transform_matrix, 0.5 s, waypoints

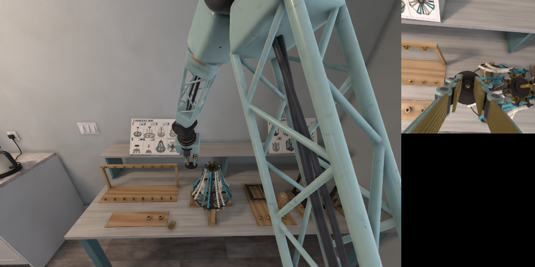R 760 261 392, 43 -3 -90, -7 -100 0, 27. Base. Camera 72 209 907, 91 -1 -42, -1 -100 0
matrix: 0.900 -0.073 0.431 0.760 -0.066 -0.997 -0.031 0.261 0.432 0.000 -0.902 0.392; gripper: 0.027
base: 0.000 0.000 0.000

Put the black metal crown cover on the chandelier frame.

matrix: 0.842 -0.240 0.483 0.767 -0.209 -0.971 -0.117 0.127 0.497 -0.002 -0.868 0.440; gripper: 0.019
